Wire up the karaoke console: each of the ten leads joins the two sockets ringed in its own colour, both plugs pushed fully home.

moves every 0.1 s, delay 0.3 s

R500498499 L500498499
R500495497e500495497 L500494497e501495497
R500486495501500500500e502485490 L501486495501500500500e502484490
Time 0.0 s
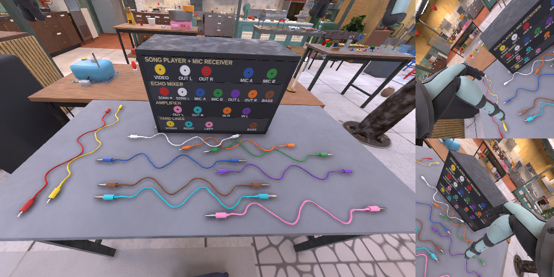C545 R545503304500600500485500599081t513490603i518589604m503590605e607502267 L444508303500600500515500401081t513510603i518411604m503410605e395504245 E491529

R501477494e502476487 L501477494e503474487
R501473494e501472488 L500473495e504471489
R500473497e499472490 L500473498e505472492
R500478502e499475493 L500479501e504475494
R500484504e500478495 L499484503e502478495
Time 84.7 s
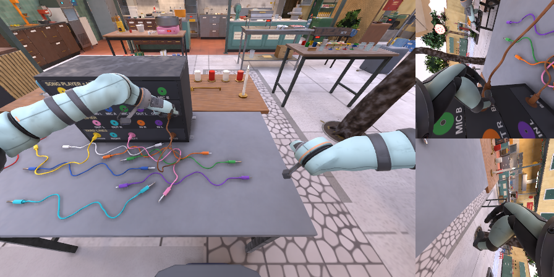C545 R586605324553585506497495600014t514521590i514558591m505537562e619526268 L467584361504585553400505500004t515473590i515452592m505462553e395552284 E500535

L499498502e503502502
Le502501502
hold
hold
hold
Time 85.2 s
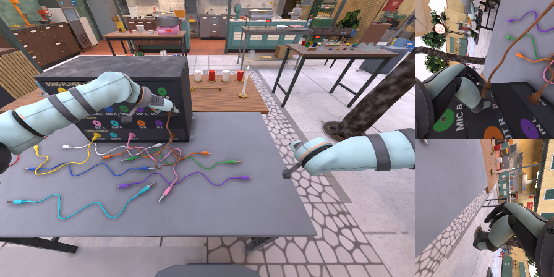C545 R586605324553585506497495600014t514521590i514558591m505537562e619526268 L467584363504585553400505500004t515473590i515452592m505462553e396552286 E500535

hold
hold
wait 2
L499498501t501489495i502510494
L499498504i502511493
L499498506t501488494
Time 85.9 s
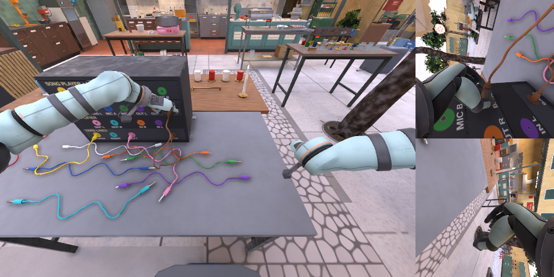C545 R586604324553585506497495600014t514521590i514558591m505537562e619526268 L467584363504585553400505500004t515473590i515452592m505462553e396552286 E500535

L499498506t502486493i502514492
L500499505t501483491i498514490
L500499505t502481490i499516489
L499499505t503479488i502519486
L498499505t503477485i504521484
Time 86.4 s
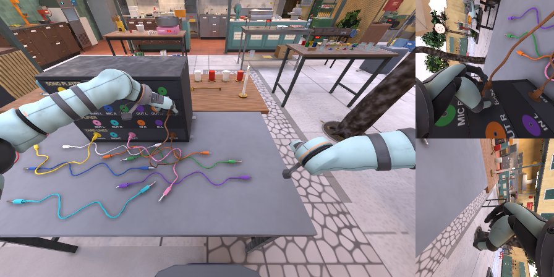C545 R586604324553585506497494600014t514521590i514558591m505537562e619526268 L466583366504585553400505500004t515473590i519452592m505462553e398552287 E500535

L498499505t503476484i505522482
L498499505t502476484
L498499506
L498499507
L497499506
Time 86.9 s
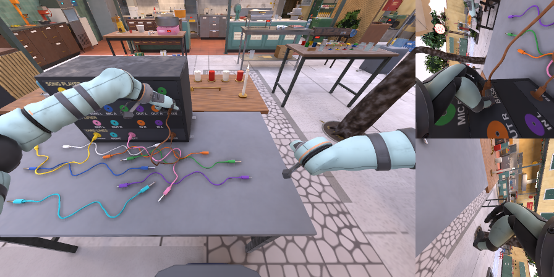C545 R586604325553585506497494600014t514521590i514558591m505537562e619526269 L466583368505585553400505501004t516473591i516452592m505462553e399553288 E500535

L497499506
L497499506
L497499507
hold
hold
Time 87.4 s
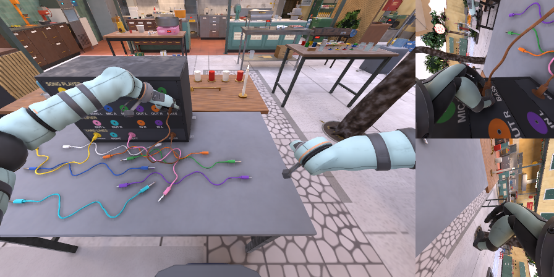C545 R586604325553585506497494600014t514521590i514558591m505537562e618526269 L466583370505585553400505501004t517473591i516452592m505462553e400553290 E500535

hold
hold
L497500502t500482489i503518488
L498500498t500493497i501507497
L498500497t500501500i500499500
Lt500502500
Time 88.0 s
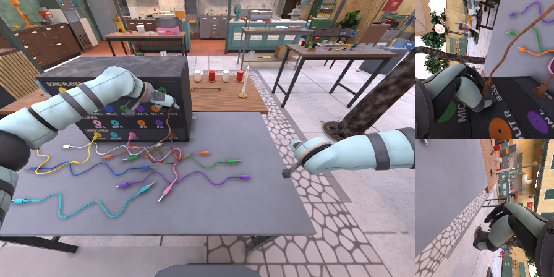C545 R586604325553585506497494600014t514521590i514558591m505537562e618526270 L466583371505585553400505501004t518473591i516451592m505462553e401554291 E500535

Li500498500
Lt501503500i500498500
Lt499505500i499494499m500500501
Lt498505500i498491499m500501504
Lt497503500i498493499m500500505
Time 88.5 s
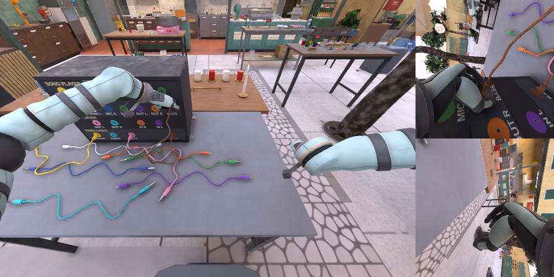C545 R586604324553585506497495600014t514521590i514558591m505537562e619526268 L466583369504585553400505500007t517474591i516449593m505462553e400553288 E500535

Li499497500m500500505
L500494496i500501500m500500505
L499485490t499500500m500501504
L499478482501498500500i500501500m500501504
L499479472500494500500
